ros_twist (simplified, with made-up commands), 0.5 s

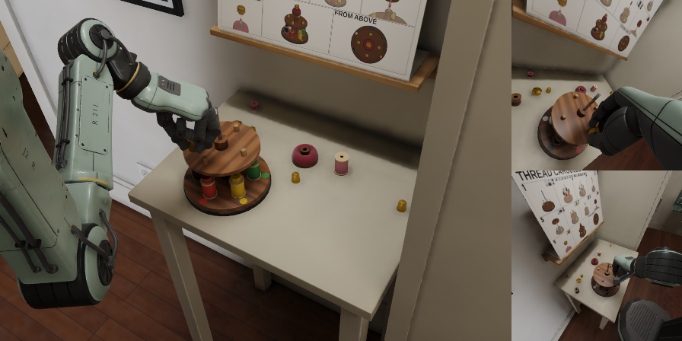R 412 204 161, 0 1 -100, 79 -61 -1, 8, tips 20 43 148, 31 70 150, 8 70 150, -13 51 68. Camera 41 -454 800, 44 56 -70, 73 -67 -8

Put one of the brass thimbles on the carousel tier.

twist: {linear: {x: 0.021, y: -0.022, z: -0.014}, angular: {x: 0.00, y: 0.00, z: 0.00}}
gripper: {position: 0.000}
thumb: {thumb_x: 0.000, thumb_y: 0.000, thumb_z: 0.000}
index: {index_x: 0.000, index_y: 0.000, index_z: 0.000}
middle: {middle_x: 0.000, middle_y: 0.000, middle_z: 0.000}
ring: {ring_x: 0.000, ring_y: 0.000, ring_z: 0.000}
